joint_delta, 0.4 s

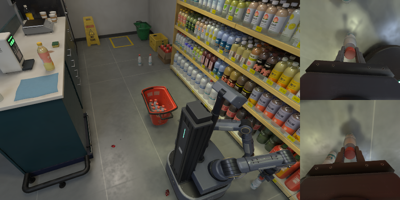R joints 9 69 -6 85 -34 27 20, 506 -242 180, 0 0 -100, 0 -100 0, 31. L joints -42 85 -10 84 -14 25 -7, 390 -106 180, 0 0 -100, -86 -50 0, 31. Torso joints 32. Base. Camera -628 -548 1664, 24 71 -66, 95 -31 0

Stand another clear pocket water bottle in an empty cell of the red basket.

R493462506523506518496493 L491455500532502513503494 B500500500
